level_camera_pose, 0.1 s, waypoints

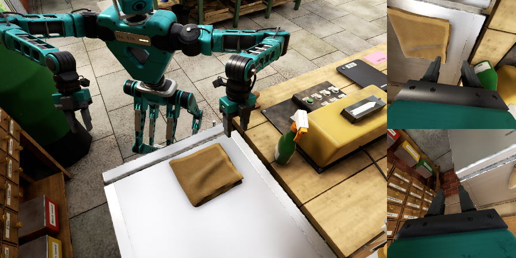R -386 554 448, 6 88 -47, 99 0 13, 35. L 121 552 430, 5 98 -19, 90 4 43, 50. Camera 697, -2 79 62, 100 3 0
R404638362506588453599500513035 L530638357505598481590504543050

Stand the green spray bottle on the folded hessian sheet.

R404639362506588452599500513035 L532635357505597478593504537050
